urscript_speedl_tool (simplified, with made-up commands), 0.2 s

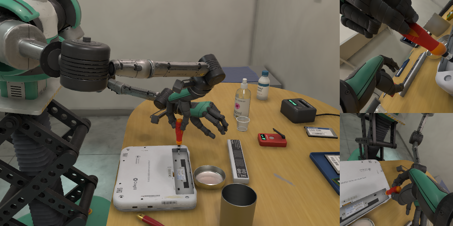R 25 448 847, 0 100 -1, -67 0 74, 15, tips 13 31 124, 23 58 125, 8 63 125, -10 43 56, -22 42 51. L 153 504 901, 68 69 -25, -47 67 57, 44, tips 15 -17 124, 23 -76 125, 6 -76 125, -10 -40 66, -22 -39 59. Camera 574, 0 43 90, 100 0 0

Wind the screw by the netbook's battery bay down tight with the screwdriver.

right: speedl(in_tool([0.003, 0.001, 0.007, 0.01, 0.02, 1.90]), a=5)
right: rq_move(254)
right: set_thumb([0.000, 0.000, 0.000])
right: set_index([0.000, 0.000, 0.000])
right: set_middle([0.000, 0.000, 0.000])
right: set_ring([0.000, 0.000, 0.000])
right: set_little([0.000, 0.000, 0.000])
left: speedl(in_tool([0.000, 0.000, 0.000, 0.00, 0.00, 0.00]), a=5)
left: rq_move(138)
left: set_thumb([0.000, 0.000, 0.000])
left: set_index([0.000, 0.000, 0.000])
left: set_middle([0.000, 0.000, 0.000])
left: set_ring([0.000, 0.000, 0.000])
left: set_little([0.000, 0.000, 0.000])
